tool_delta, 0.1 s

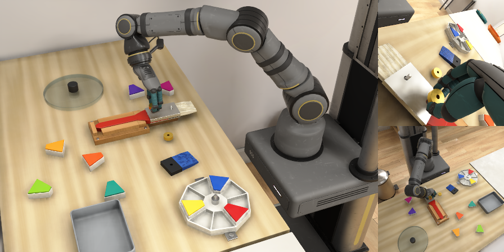R -94 786 1065, 0 100 0, 42 0 -91, 18, tips 12 25 104, 18 56 105, 3 56 104. Base. Camera 843, 0 63 78, 100 0 0

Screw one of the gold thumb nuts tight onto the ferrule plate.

R500500504500500500485t501513496i499489497m500498499 B500500500
